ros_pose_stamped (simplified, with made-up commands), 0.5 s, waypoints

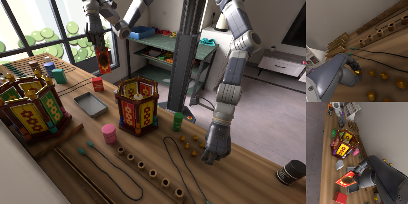R 529 -245 1052, 0 0 -100, 70 71 0, 0, tips 15 39 123, 23 50 125, 6 51 125, -10 43 56, -22 42 51. L 686 351 825, 0 0 -100, -98 -18 0, 11, tips 16 -34 124, 23 -59 125, 7 -60 125, -10 -40 61, -21 -39 55. Base. Camera 1035 294 1307, -69 -34 -64, -47 88 4
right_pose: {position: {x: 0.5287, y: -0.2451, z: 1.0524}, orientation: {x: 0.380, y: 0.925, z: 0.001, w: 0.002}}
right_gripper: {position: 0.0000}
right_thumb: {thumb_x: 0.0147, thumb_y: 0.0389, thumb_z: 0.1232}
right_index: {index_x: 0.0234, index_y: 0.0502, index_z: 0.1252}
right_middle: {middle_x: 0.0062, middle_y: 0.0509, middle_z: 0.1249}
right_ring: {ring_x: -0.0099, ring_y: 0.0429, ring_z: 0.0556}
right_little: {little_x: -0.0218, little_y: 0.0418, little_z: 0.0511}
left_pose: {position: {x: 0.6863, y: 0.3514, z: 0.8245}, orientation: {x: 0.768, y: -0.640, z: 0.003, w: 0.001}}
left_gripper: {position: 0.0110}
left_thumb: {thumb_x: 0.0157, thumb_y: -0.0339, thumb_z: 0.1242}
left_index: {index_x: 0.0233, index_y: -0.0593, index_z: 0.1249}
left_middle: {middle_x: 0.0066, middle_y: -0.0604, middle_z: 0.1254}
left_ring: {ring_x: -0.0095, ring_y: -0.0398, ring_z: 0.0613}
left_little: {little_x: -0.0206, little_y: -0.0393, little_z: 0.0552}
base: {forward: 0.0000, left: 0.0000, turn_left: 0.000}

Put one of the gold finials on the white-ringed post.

right_pose: {position: {x: 0.5285, y: -0.2450, z: 1.0526}, orientation: {x: 0.380, y: 0.925, z: 0.001, w: 0.002}}
right_thumb: {thumb_x: 0.0228, thumb_y: 0.0879, thumb_z: 0.0872}
right_index: {index_x: 0.0136, index_y: 0.0173, index_z: 0.1022}
right_middle: {middle_x: 0.0033, middle_y: 0.0240, middle_z: 0.1046}
right_ring: {ring_x: -0.0100, ring_y: 0.0431, ring_z: 0.0552}
right_little: {little_x: -0.0212, little_y: 0.0409, little_z: 0.0519}
left_pose: {position: {x: 0.6856, y: 0.3486, z: 0.9402}, orientation: {x: 0.767, y: -0.642, z: 0.003, w: 0.000}}
left_gripper: {position: 0.0000}
left_thumb: {thumb_x: 0.0161, thumb_y: -0.0470, thumb_z: 0.1199}
left_index: {index_x: 0.0224, index_y: -0.0538, index_z: 0.1234}
left_middle: {middle_x: 0.0056, middle_y: -0.0530, middle_z: 0.1224}
left_ring: {ring_x: -0.0095, ring_y: -0.0403, ring_z: 0.0579}
left_little: {little_x: -0.0208, little_y: -0.0398, little_z: 0.0528}
base: {forward: 0.0001, left: 0.0001, turn_left: 0.000}
